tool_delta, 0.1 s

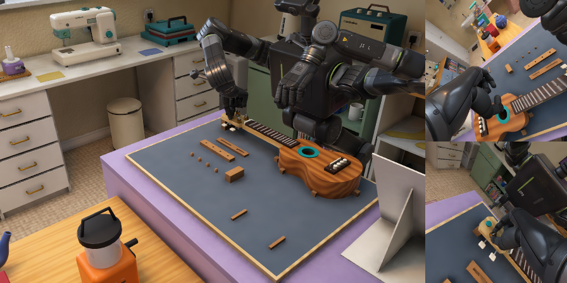R 59 600 1202, 2 100 4, 51 -5 86, 0, tips 12 37 124, 16 58 125, 7 45 63, -10 42 56, -22 42 51. L 216 483 1007, -1 100 0, 77 0 64, 10, tips 17 -29 106, 17 -65 108, 6 -43 74, -10 -40 66, -21 -39 59. Base. Camera 686, 0 51 86, 100 1 0

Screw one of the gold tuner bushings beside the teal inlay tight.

R499500503499497542500t511534483i506468483m500500500r500501499l501499500 L500500500t500500500i500500500m500500500r500500500l500500500 B500500500
